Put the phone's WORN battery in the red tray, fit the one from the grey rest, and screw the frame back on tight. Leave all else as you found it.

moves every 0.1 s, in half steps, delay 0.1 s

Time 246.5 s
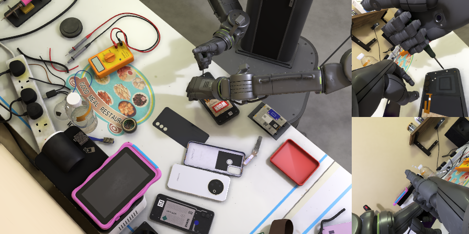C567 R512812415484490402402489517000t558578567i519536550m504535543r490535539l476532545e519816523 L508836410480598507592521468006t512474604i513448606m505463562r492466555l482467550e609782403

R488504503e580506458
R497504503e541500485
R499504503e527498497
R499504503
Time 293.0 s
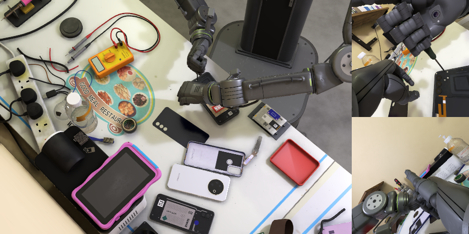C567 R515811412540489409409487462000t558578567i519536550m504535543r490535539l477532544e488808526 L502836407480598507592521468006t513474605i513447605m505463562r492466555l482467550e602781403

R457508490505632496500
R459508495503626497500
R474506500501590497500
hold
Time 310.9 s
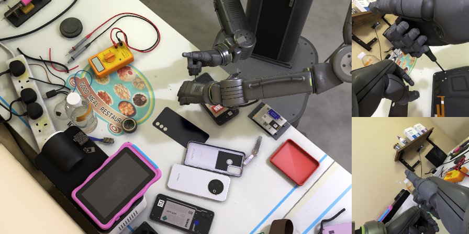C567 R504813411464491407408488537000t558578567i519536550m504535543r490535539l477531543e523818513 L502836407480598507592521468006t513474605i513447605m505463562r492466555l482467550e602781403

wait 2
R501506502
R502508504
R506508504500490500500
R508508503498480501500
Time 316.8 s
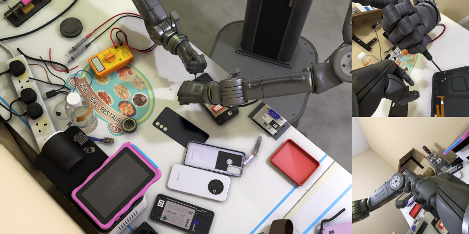C567 R520810419591489461460486410000t558578567i519536550m504535543r490535539l477531543e457785512 L502836407480598507592521468006t513474605i513447605m505463562r492466555l482467550e603781403

R477506466504630500500
R468508470504630500500
R460508478506632500500
R456508484506634498500e722600487
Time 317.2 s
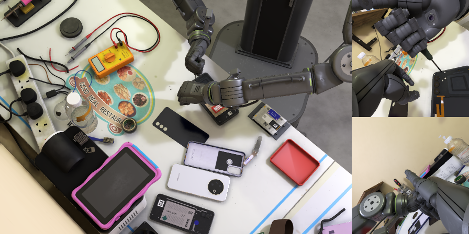C567 R514811412540489409409486461000t558578567i519536550m504535543r490535539l477531543e487807525 L502836407480598507592521468006t513474605i513447605m505463562r492466555l482467550e602781403

R456508493503634497500
R460508497503626497500
R474506500501590497500
R490504502
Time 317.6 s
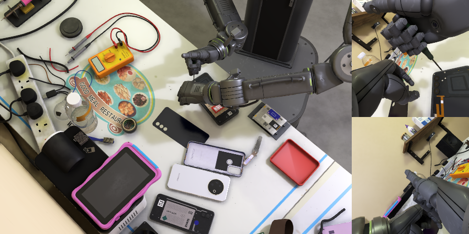C567 R504812410471490405405488530000t558578567i519536550m504535543r490535539l477531543e519818515 L502836406480598507592521468006t513474605i513447605m505463562r492466555l482467550e602781404

R499504503
hold
R501504502
R501504502
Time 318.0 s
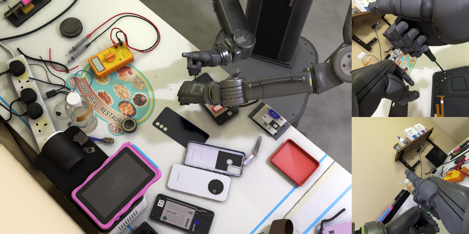C567 R504813410464490407408488537000t558578567i519536550m504535543r490535539l477531543e522818513 L502836407480598507592521468006t513474605i513447605m505463562r492466555l482467550e602781403

hold
hold
hold
R501498502
R501494502
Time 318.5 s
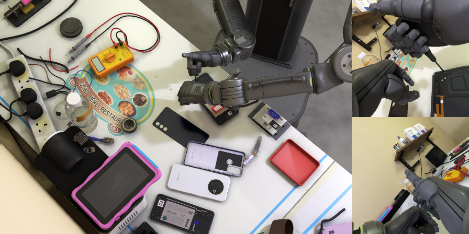C567 R504813410464491407408488537000t558578567i519536550m504535543r490535539l477531543e522818513 L502836406480598507592521468006t513474605i513447605m505463562r492466555l482467550e602781404

R501492502
R501492502
hold
hold
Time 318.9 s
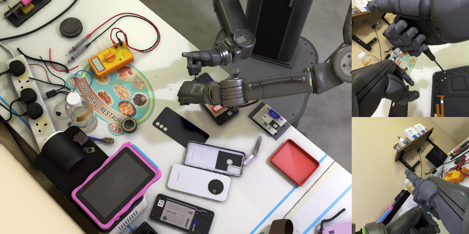C567 R504812410464491407408488537000t558578567i519536550m504535543r490535539l477531543e522818513 L502836406480598507592521468006t513474605i513447605m505463562r492466555l482467550e602781403

R501500502
hold
R501502502
R501504502
R501504502
R501504502
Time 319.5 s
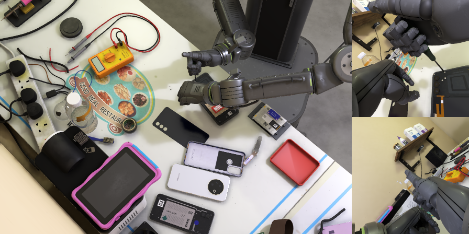C567 R503813410464491407408488537000t558578567i519536550m504535543r490535539l477531543e522818513 L502836406480598507592521468006t513474605i513447605m505463562r492466555l482467550e602781403

hold
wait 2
R502502504
R502504504
hold
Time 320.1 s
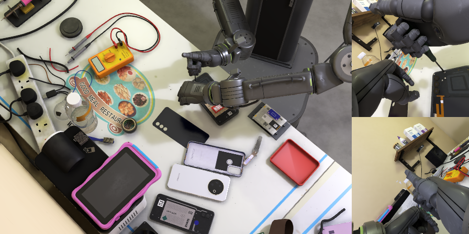C567 R504813411464491407408488537000t558578567i519536550m504535543r490535539l477531543e522818513 L502836406480598507592521468006t513474605i513447605m505463562r492466555l482467550e602781404

R503506503500492500500
R507504501500482500500
R512504502500470500500
R514504503498460501500
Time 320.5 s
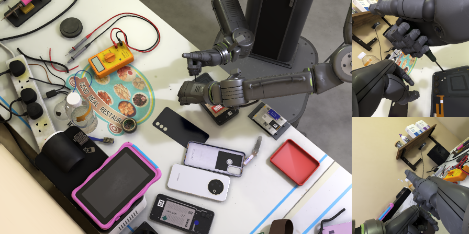C567 R505813410472491404405488529000t558578567i519536550m504535543r490535539l477531543e519818515 L502836407480598507592521468006t513474605i513447605m505463562r492466555l482467550e602781404

R517504504498452501500e423488539
R519504505498444501500e408480539
R523504508500434500500e390472538
R525504509500426500500e378460534
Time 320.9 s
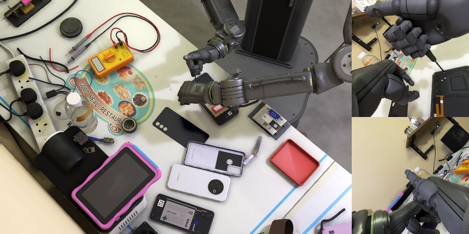C567 R509813410503491400401488498000t558578567i519536550m504535543r490535539l477531543e505815522 L502836407480598507592521468006t513474605i513447605m505463562r492466555l482467550e602781404

R525504513499422498500e367448523
R527504517497418499500
R524504520497416499500
R524504520500416500500
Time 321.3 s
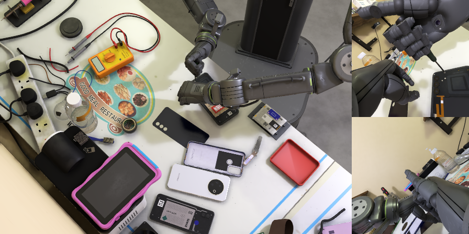C567 R515813413547490412412487454000t558578567i519536550m504535543r490535539l477531543e483805525 L502836407480598507592521468006t513474605i513447605m505463562r492466555l482467550e602781404

R520504522500418500500
R516504523500420500500
R512504523500426500500
R507506521502434499500
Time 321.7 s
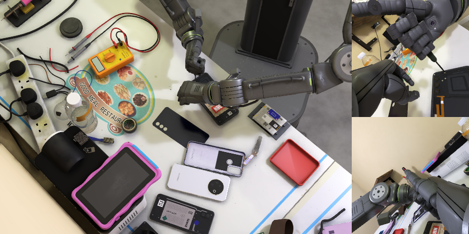C567 R519813417582491443442487419000t558578567i519536550m504535543r490534539l477531543e463792518 L502836407480598507592521468006t513474605i513447605m505463562r492466555l482467550e602781404

R506504519502442499500
R503504518500448500500
R503504518499450498500
R501504517499450498500
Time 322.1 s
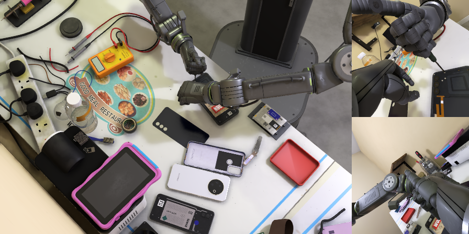C567 R520813421595492471470488405000t558578567i519536550m504535543r490534539l477531543e455783509 L502836407480598507592521468006t513474605i513447605m505463562r492466555l482467550e602781404

R499504518499452498500
R499504518500452500500
R498504516500452500500
R498504516499450498500
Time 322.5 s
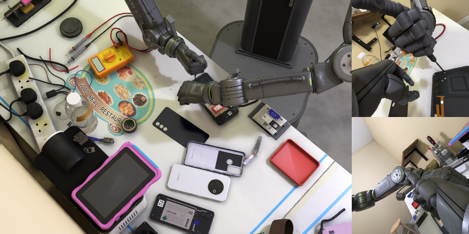C567 R520813425600492498497488401000t558578567i519536550m504535543r490534539l477531543e452778501 L502836407480598507592521468006t513474605i513447605m505463562r492466555l482467550e602781404

R495504515501452497500
R494504516502452499500
R495506513500458500500
R496504510500464500500
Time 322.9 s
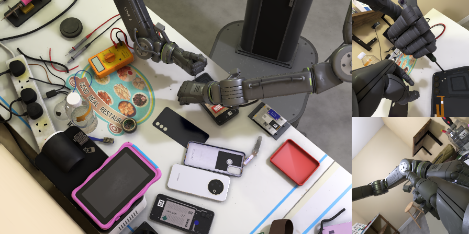C567 R519813428596492525524488404000t558578567i519536550m504535543r490534539l477531543e452777494 L502836407480598507592521468006t513474605i513447605m505463562r492466555l482467550e602781404

R497500508499476498500
R500496504
R501492502
R503490501
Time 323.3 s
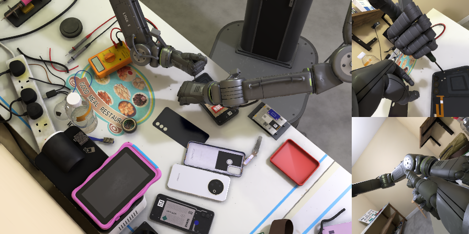C567 R519813429593491535534488407000t558578567i519536550m504535543r490534539l477531543e452777491 L502836406480598507592521468006t513474605i513447605m505463562r492466555l482467550e602781403

R503490501
hold
hold
R503498501
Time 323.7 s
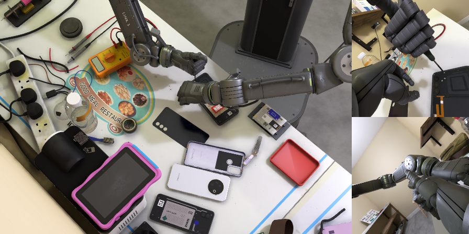C567 R519812429593491535534488407000t558578567i519536550m504535543r490534539l477531543e452776491 L502836406480598507592521468006t513474605i513447605m505463562r492466555l482467550e603781403

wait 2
R508496488500542500500
R512494471499586498500
R509494464500618500500
R503498462502626499500e536560617
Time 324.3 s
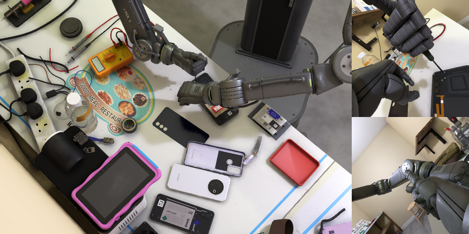C567 R520811425599490507505486401000t558578567i519536550m504535543r490534539l477531543e452778502 L502836406480598507592521468006t513474605i513447605m505463562r492466555l482467550e603781403

R497502462504628500500e574592619
R491504463504628500500e620624615
R477506466504630500500e663638603
R467508473506632498500e697636571
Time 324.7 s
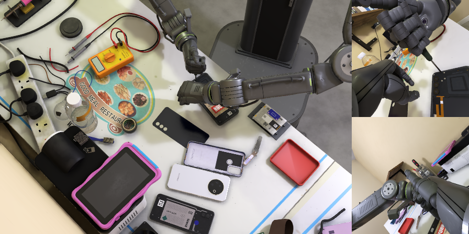C567 R519810415577489438437486424000t558578567i519536550m504535543r490534539l477531543e469797520 L502836406480598507592521468006t513474605i513447605m505463562r492466555l482467550e603781403

R458508478506632498500
R456508484506632498500
R457508490506632498500
R460508497503626497500
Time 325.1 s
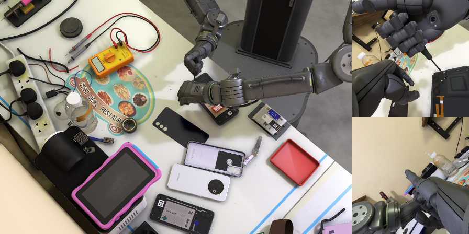C567 R509811410513489401401487489000t558578567i519536550m504535543r490534539l477531543e504815522 L502836407480598507592521468006t513474605i513447605m505463562r492466555l482467550e602781403

R475506502501590497500
R490506502501550497500
R497504503
R499504503
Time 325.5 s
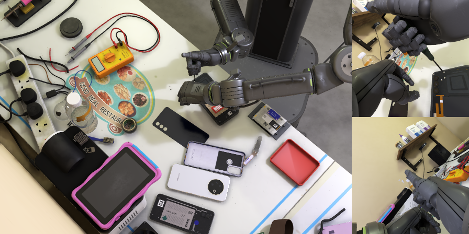C567 R503813410465491407408488536000t558578567i519536550m504535543r490534539l477531543e522818513 L502836406480598507592521468006t513474605i513447605m505463562r492466555l482467550e602781403

R499502503
R501504502
Re507500501
hold
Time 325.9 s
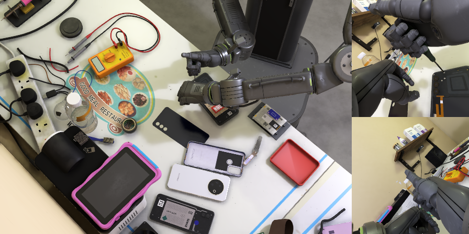C567 R503813410464491407408488537000t558578567i519536550m504535543r490534539l477531543e522818513 L502836406480598507592521468006t513474605i513447605m505463562r492466555l482467550e602781403

hold
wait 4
R501502502
R501504502500498500500
R505504502500490500500
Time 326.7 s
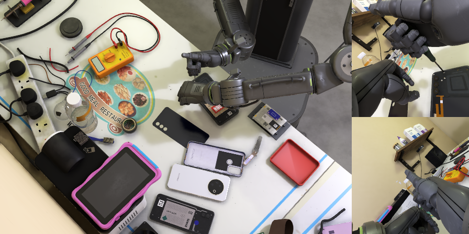C567 R503813410464491407408488537000t558578567i519536550m504535543r490534539l477531543e523818513 L502836407480598507592521468006t513474605i513447605m505463562r492466555l482467550e602781403

R507504501500480500500
R512504502498470501500
R514504503498462501500
R519504503498452501500
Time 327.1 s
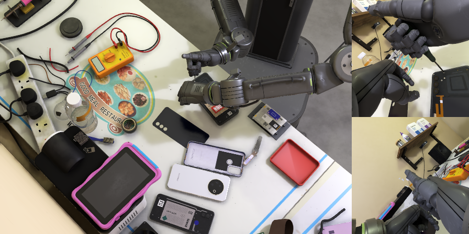C567 R505813410475491404404488526000t558578567i519536550m504535543r490534539l477531543e517818517 L502836407480598507592521468006t513474605i513447605m505463562r492466555l482467550e602781403

R519504505498444501500
R523504508498434501500
R524504511497426499500
R527504513499420498500
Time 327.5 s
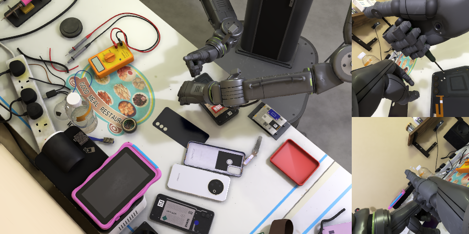C567 R509813410508491401401487493000t558578567i519536550m504535543r490534539l477531543e502814524 L502836407480598507592521468006t513474605i513447605m505463562r492466555l482467550e602781404

R526504515500418500500
R526504520498416501500
R525504522498416501500
R521504524500416500500
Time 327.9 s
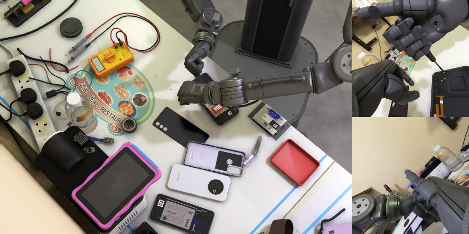C567 R515813413553491415415487449000t558578567i519536550m504535543r490534539l477531543e478803525 L502836407480598507592521468006t513474605i513447605m505463562r492466555l482467550e602781403

R516504523502420499500
R512504523502426499500
R507504523502434499500
R507504521500442500500
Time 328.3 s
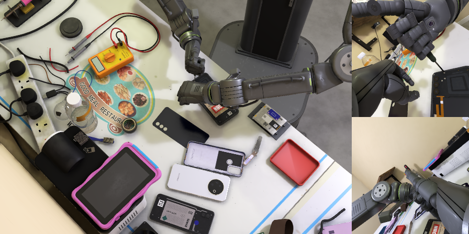C567 R519813417584491447446487417000t558578567i519536550m504535543r490534539l477531542e460789516 L502836407480598507592521468006t513474605i513447605m505463562r492466555l482467550e602781403

R503504518499448498500
R503504518499450498500
R501504517499450498500
R501504517500450500500
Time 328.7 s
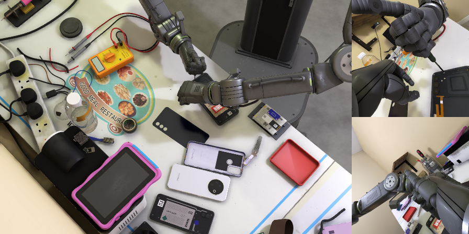C567 R520813421596491475474487404000t558578567i519536550m504535543r490534539l477531542e454782507 L502836407480598507592521468006t513474605i513447605m505463562r492466555l482467550e602781403

R499504518500452500500
R499504518500452500500
R496504517501452497500
R496504517501452497500
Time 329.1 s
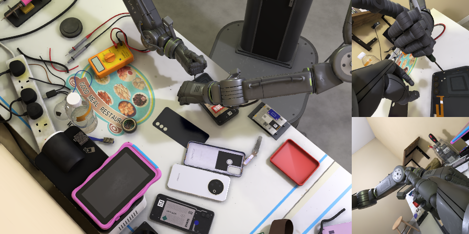C567 R520813425600492502501488401000t558578567i519536550m504535543r490534539l477531542e452778500 L502836407480598507592521468006t513474605i513447605m505463562r492466555l482467550e602781403

R495504515499452498500
R495506513500456500500
R496504510500464500500
R497500508502476499500
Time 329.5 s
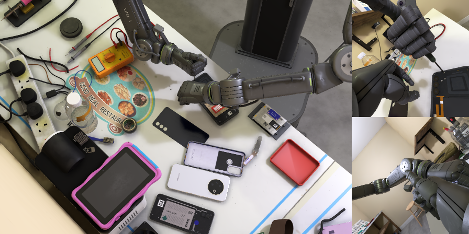C567 R519813428596492528527488404000t558578567i519536550m504535543r490534539l477531542e452777492 L502836407480598507592521468006t513474605i513447605m505463562r492466555l482467550e602781403

R500496504
R501492502
R501490502
hold
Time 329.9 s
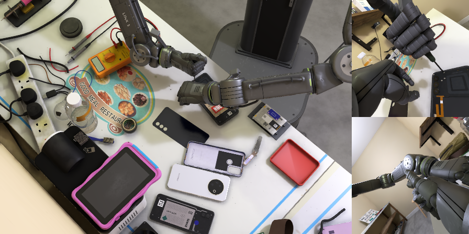C567 R519813429593491535534488407000t558578567i519536550m504535543r490534539l477531542e452777491 L502836406480598507592521468006t513474605i513447605m505463562r492466555l482467550e602781403

R503494503
hold
hold
hold
